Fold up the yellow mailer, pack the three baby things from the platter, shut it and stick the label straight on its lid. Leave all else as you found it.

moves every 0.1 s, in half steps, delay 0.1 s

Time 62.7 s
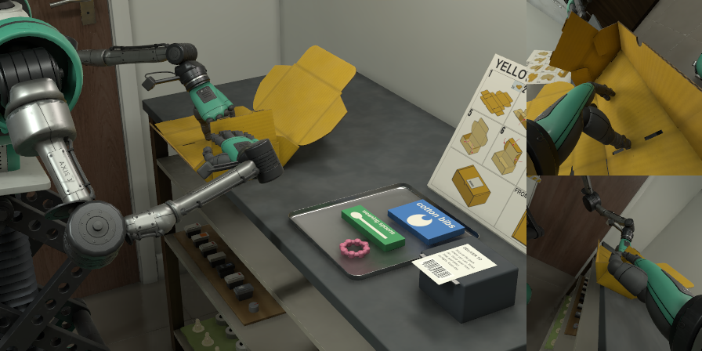C526 R475693647484587547473450582039t554589572i526640601m506646609r483640603l463621588e425673559 L466705713520598509452502588093t515508624i524398625m506400625r490460566l478461560e369664756

R514462475498500498500t502500500i500499501m496501500
R511434465488500497500m499503497
R504416472482500495500t499500500m503504495
R501418480482500495500m507505494 Li499517502
R501440486486500497500m505501498
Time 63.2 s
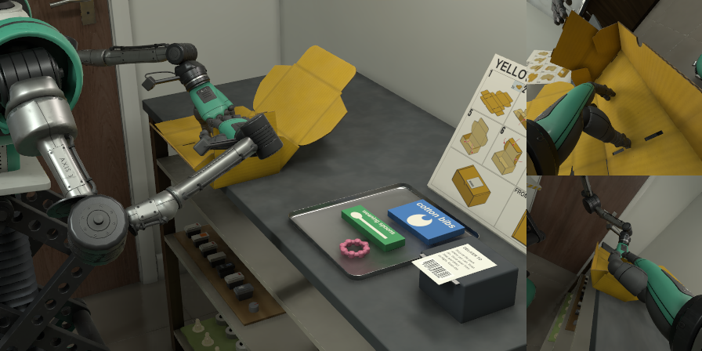C526 R475681642486590541472457586039t555589572i526639602m501647608r483640603l463621588e428668555 L466705713520598509452502588092t515507625i524399625m506400625r490460566l478461560e369664756

R502470494m501499502 Li500518502
Rt501500500m498497503 Lt506489502
Rt502500500 Li500518503
R504502502500500500500
Rt499500500 Lt505489502i499518503
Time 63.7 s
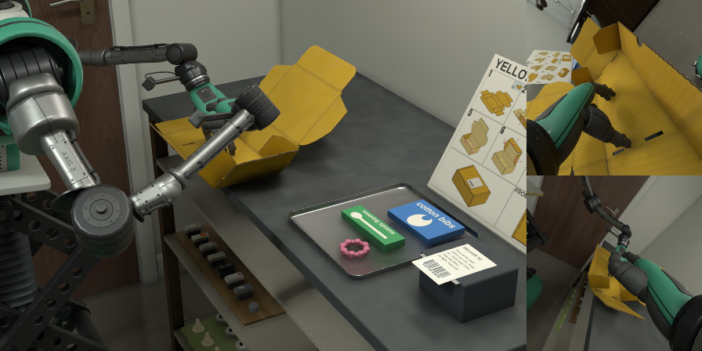C526 R475673640488593535471463588039t555589571i526639602m504647608r483640603l463621588e431664553 L466705713520598509452502587092t515507624i524399625m506400625r490460566l478461560e369664756

Le497526480
L498528506i499519503e493542466
Lt505490502e493548460
Rt501500500 Le495542462
Rt502500501 L499528508
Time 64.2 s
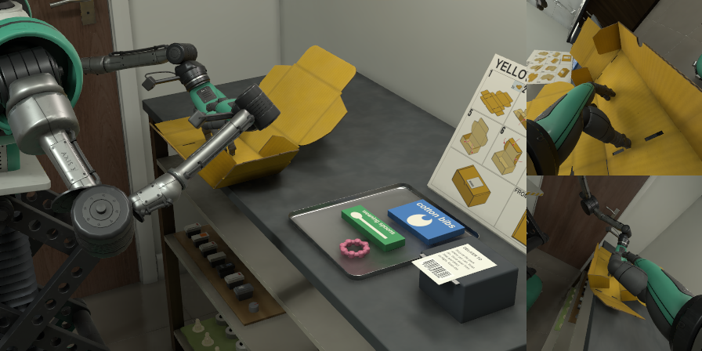C526 R475673640488593536471463588038t554589571i526639602m504647608r483640603l463621588e431664553 L466705712520598509452502588092t515507624i524399626m506400625r490460566l478461560e368670752

Rt501500500 Li500519502
Rt499500499
Rt499500499 Lt504490502
hold
Rt507494507i498480515m500473516r502473516l504486512 L499524508i499519502
Rt512476524i496446523m500437518r504449519l507470520 L503502508504500504500
